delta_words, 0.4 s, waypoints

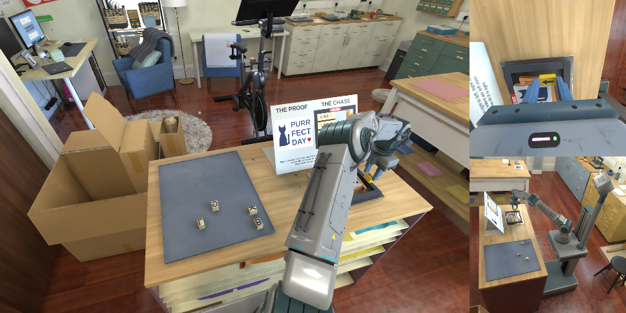R 545 638 613, 8 100 2, 27 0 -96, 35. Base. Camera 719, 0 67 75, 100 0 0

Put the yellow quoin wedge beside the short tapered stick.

R right 1 down 36 away 3 close 35 B500500500
